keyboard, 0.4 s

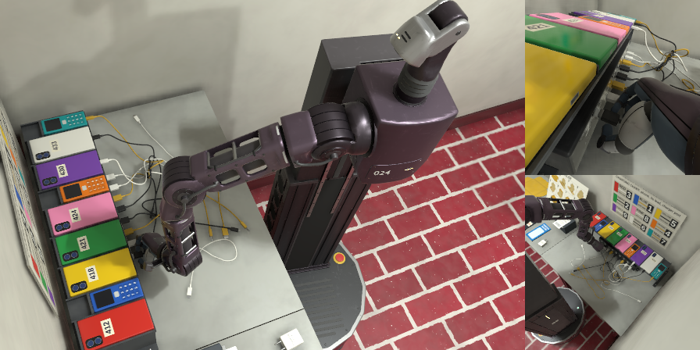R -151 1430 617, -48 86 -13, -33 -4 94, 12, tips 15 21 91, 15 52 92, 5 38 53, -9 36 47, -19 35 43. Base. Camera 1450, 11 84 53, 99 -12 0

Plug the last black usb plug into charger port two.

> d14 f3 w10 q4 l5 thumb 0 1 0 index -1 1 0
